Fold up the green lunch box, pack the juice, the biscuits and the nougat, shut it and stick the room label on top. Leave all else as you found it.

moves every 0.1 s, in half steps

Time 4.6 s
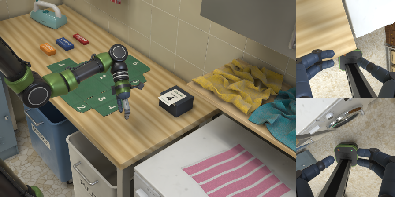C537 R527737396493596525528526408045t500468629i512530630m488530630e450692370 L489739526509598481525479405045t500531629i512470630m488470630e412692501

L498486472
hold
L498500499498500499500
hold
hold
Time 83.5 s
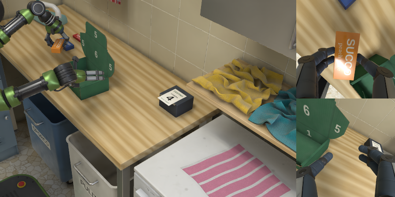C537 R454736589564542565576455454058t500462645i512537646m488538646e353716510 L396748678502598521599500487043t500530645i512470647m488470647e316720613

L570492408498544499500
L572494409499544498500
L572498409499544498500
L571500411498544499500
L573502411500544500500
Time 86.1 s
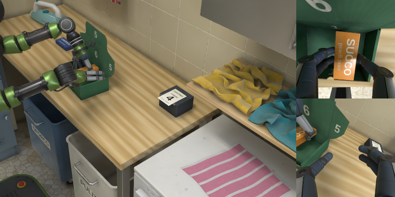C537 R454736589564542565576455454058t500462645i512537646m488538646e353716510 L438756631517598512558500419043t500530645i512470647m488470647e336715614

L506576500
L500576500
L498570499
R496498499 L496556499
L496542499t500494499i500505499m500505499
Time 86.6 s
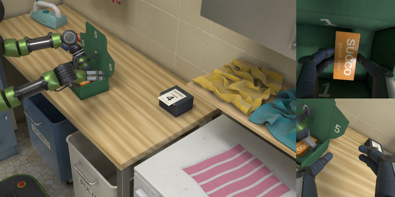C537 R454736589564542565576455454058t500462645i512537646m488538646e353716510 L439772631517598512558500419043t500530645i512470647m488470647e336716614

L498524499t500498500i500502500m500502500
Lt500501500i500499500m500499500
Lt500502500i500498500m500498500
Lt500503500i500496500m500496500
Lt500504500i500496500m500496500
Lt500507500i500494500m500494500
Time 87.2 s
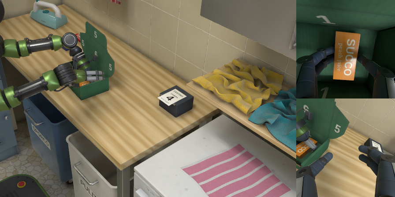C537 R454736589564542565576455454058t500462645i512537646m488538646e353716510 L439774631517598512558500419050t500534646i512467647m488467647e336716614

Lt500505500
hold
hold
Lt500501500
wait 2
L498466499
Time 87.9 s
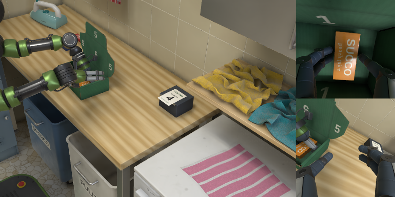C537 R454736589564542565576455454058t500462645i512537646m488538646e353716510 L439774631517598512558500419060t500539646i512463647m488462647e336716614

L496432499
L492400500
L480392502502498501500t500501500i500499500m500499500
L454414522502486501500
L428444543499470502500t500502500i500498500m500498500
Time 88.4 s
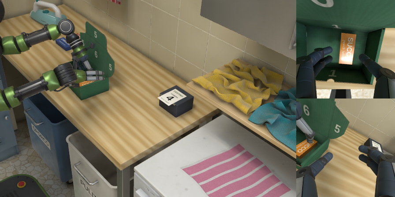C537 R454736589564542565577455454058t500462645i512537646m488538646e353716510 L435755632517598513560500420061t500540645i512462647m488462647e334716614

L412466561499460502500
L410472569500458500500i500498500m500498500
L415476573500456500500t500501500
L423478575500456500500t500502500i500498500m500498500
L432480580502456501500
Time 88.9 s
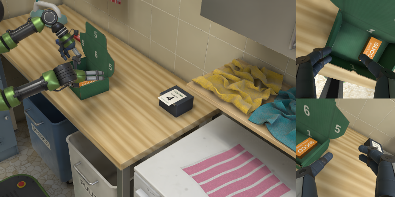C537 R453736589564542565576455454058t500462645i512537646m488538646e353716510 L416749647512598517583499444064t500541645i512460647m488460647e321719612

L438484581502456501500t500502500i500498500m500498500
L447486584502456501500
L456490589500458500500t500502500i500498500m500498500
L465490594500458500500
L470492600500456500500t500502500i500498500m500498500
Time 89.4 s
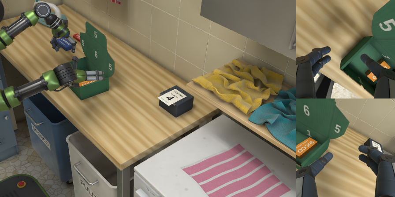C537 R454736589564542565577455454058t500462645i512537646m488538646e353716510 L406746665507598520596499472068t500543645i512458647m488458647e318719613

L474494601501456502500
L475494603502456501500t500502500i500498500m500498500
L477496604502458501500
L479496604502458501500t500502500i500498500m500498500
L479496604502456501500
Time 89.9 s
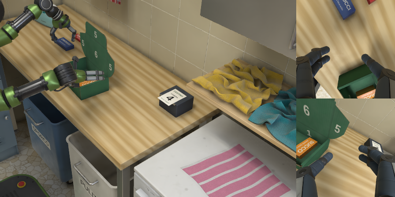C537 R454736589564542565577455454058t500462645i512537646m488538646e353716510 L400745692498598520600500509073t500546646i512456647m488456647e324717622

L479496602502456501500t500502500i500498500m500498500
L478504600502456501500t500501500
L479512598500458500500t500502500i500498500m500498500
L479526596500458500500t500501500
L482538595502456499500t500502500i500498500m500498500
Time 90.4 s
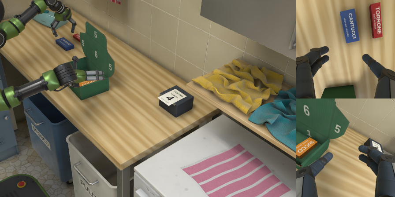C537 R454736589564542565576455454058t500462645i512537646m488538646e353716510 L395747715491598518591500542077t500548646i512454647m488454647e330713633

L482550593502456501500
L484552587502460501500
L489536557502472501500
L494518525
hold
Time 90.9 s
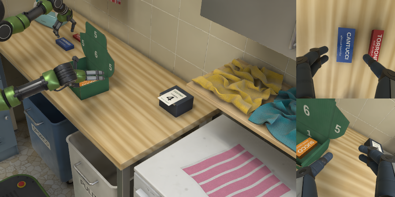C537 R454736589564542565576455454058t500462645i512537646m488538646e353716510 L392757732486598515576501565079t500549646i512453647m488453647e335708642

hold
hold
hold
hold
L501498498
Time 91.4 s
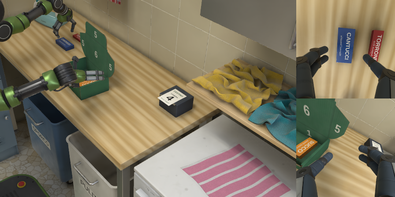C537 R453736589564542565576455454058t500462645i512537646m488538646e353716510 L392757731486598516576500565079t500549646i512453647m488453647e335709642

hold
hold
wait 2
L490530505
L484560512
L484574512
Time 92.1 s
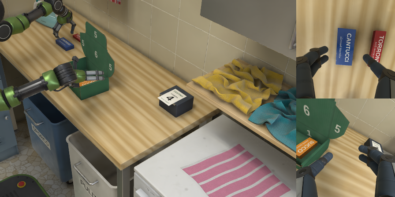C537 R454736589564542565576455454058t500462645i512537646m488538646e353716510 L391762732486598516576500565079t500549646i512453647m488453647e334709642

L492566506
L496558501501498498500
L499552498
L499534498
hold
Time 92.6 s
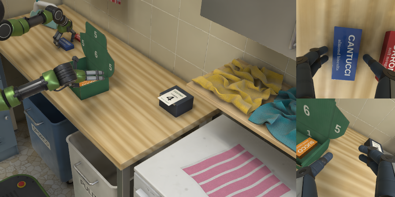C537 R454736589564542565576455454058t500462645i512537646m488538646e353716510 L390775733487598515576500565079t500549646i512453647m488453647e335708643

hold
Lt500496500i500504500m500503500
Lt500495500m500504500
Li500504500
Lt500495500i500505500m500504500
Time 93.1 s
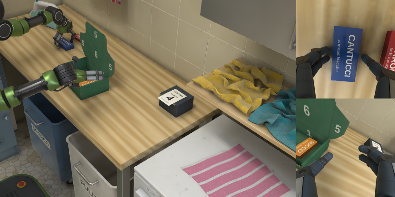C537 R453736589564542565576455454058t500462645i512537646m488538646e353716510 L390775733487598516576500565072t500545646i512456647m488456647e335708643

Lt500495500i500505500m500504500
Lt500495500i500505500m500504500
Lt500495500i500505500m500505500
L499498498t500495500i500505500m500505500
Lt500495500i500505500m500505500
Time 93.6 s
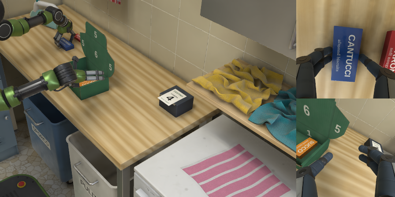C537 R453736589564542565576455454058t500462645i512537646m488538646e353716510 L390775733487598516576500565058t500538646i512463647m488462647e335708643

Lt500495500i500505500m500505500
Lt500495500i500505500m500505500
Lt500500499i500501500m500506500
Lt500498499i500502499m500502499
Lt500494499i500504499m500503499
Lt500490499i500506499m500505499
Lt500490499i500507499m500506499
Lm500507499
